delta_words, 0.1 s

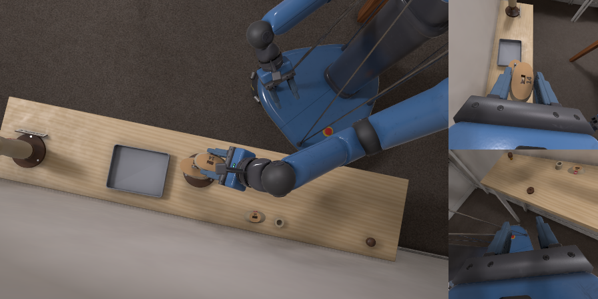R 189 1217 258, 41 63 -66, -88 9 -46, 50. L -34 1043 57, -68 70 20, 30 2 95, 46. Base. Camera 1389, 0 100 9, 100 0 0

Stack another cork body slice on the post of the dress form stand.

R right 0 L left 31 down 1 near 9 tipaway 2 ccw 4 tipleft 3 close 23 B500500500
